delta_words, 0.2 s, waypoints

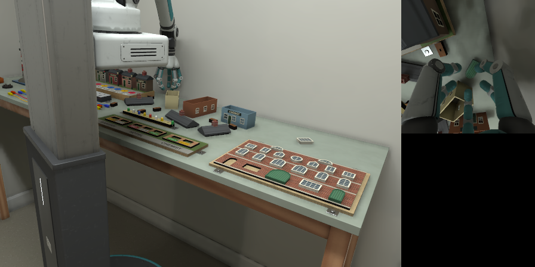R -138 327 1505, 0 100 0, 95 0 -30, 52, tips 0 -35 147, 32 -10 147, 20 27 146, -20 28 147, -32 -10 146. Base. Camera 1244, 2 35 94, 100 -6 0

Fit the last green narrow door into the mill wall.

R right 8 down 9 away 3 ccw 4 open 4t500498500i502499500m501501500r498502500l498499500 B500500500
